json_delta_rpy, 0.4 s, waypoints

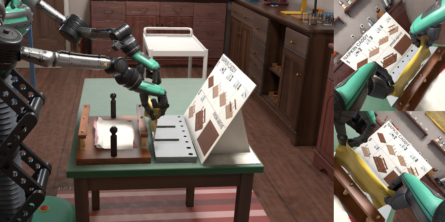R 524 -324 890, 18 -1 -98, 95 26 17, 0, tips 14 35 125, 20 48 121, 5 49 120, -10 38 59, -21 37 55. L 516 -139 921, 3 -2 -100, -93 35 -4, 0, tips 12 -35 125, 21 -48 121, 4 -49 120, -10 -38 58, -21 -37 55. Base. Camera 365 -1682 1406, 13 93 -34, 99 -13 3

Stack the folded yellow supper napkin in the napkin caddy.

{"right": {"position": {"x": -14.0, "y": 0.4, "z": -7.9}, "rotation": {"roll": -0.1, "pitch": -0.2, "yaw": 0.0}, "thumb": {"thumb_x": 0.8, "thumb_y": 2.9, "thumb_z": -0.7}, "index": {"index_x": -0.1, "index_y": -1.8, "index_z": -1.4}, "middle": {"middle_x": 0.0, "middle_y": -0.3, "middle_z": -0.2}, "ring": {"ring_x": -0.1, "ring_y": 0.0, "ring_z": 0.1}, "little": {"little_x": 0.6, "little_y": -0.2, "little_z": 0.3}}, "left": {"position": {"x": -14.8, "y": 1.5, "z": -9.2}, "rotation": {"roll": 0.1, "pitch": 0.0, "yaw": 0.1}, "thumb": {"thumb_x": 0.2, "thumb_y": -3.0, "thumb_z": -0.6}, "index": {"index_x": -0.2, "index_y": 2.3, "index_z": -1.1}, "middle": {"middle_x": 0.1, "middle_y": 0.8, "middle_z": -0.4}, "ring": {"ring_x": -0.1, "ring_y": 0.5, "ring_z": 0.6}, "little": {"little_x": 0.9, "little_y": 0.2, "little_z": 0.3}}, "base": {"forward": 0.0, "left": -0.1, "turn_left": 0.0}}
